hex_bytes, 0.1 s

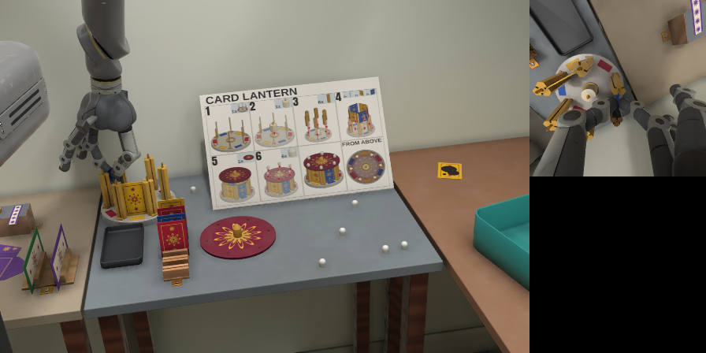R -359 597 1224, -13 99 5, -92 -14 37, 0, tips 0 -13 176, 30 95 176, 0 9 178, -30 95 176. Camera 688, -3 46 89, 100 6 0

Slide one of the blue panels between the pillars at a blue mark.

8028097958007FE80EF6F8007E6800800800800800817801800800800
